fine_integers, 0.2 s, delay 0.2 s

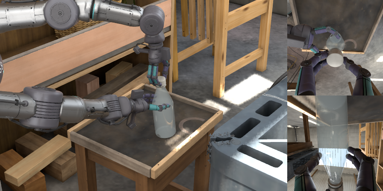R 499 150 597, 81 54 -23, -57 82 -6, 46, tips 0 -31 96, 8 28 97, -8 25 97. L 502 149 665, 14 1 -99, 63 77 9, 23, tips 0 18 95, 8 -18 96, -8 -16 96. Camera 384 -978 1261, 6 87 -49, 100 -7 0
49925,15035,59658,-5817,17232,3790,4611,0,-3076,9581,760,2822,9694,-760,2507,9679,50177,14940,66523,10188,28392,848,2318,0,1789,9487,760,-1762,9585,-760,-1555,9595

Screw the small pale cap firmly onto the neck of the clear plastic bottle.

49937,15055,59679,-5874,17245,3825,3164,0,-1276,9381,760,1401,9482,-760,1030,9308,50175,14956,66316,10132,28419,854,2799,0,2058,9502,760,-2174,9588,-760,-1997,9604
